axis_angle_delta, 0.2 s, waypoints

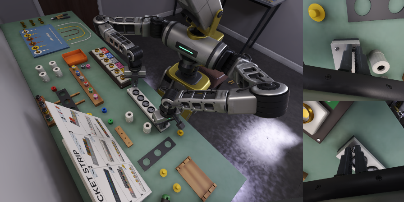R 279 -171 57, 0 0 -100, -73 69 0, 8. L 377 110 50, 0 0 -100, 89 -46 0, 8. Base. Camera 720 251 696, -51 -34 -79, -64 76 9

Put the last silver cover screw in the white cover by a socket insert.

right position: 0.0 0.0 -0.6; rotation: 0.79 -0.50 0.37 0.1; gripper: 0.0
left gripper: 0.0
base: 0.0 0.0 0.0
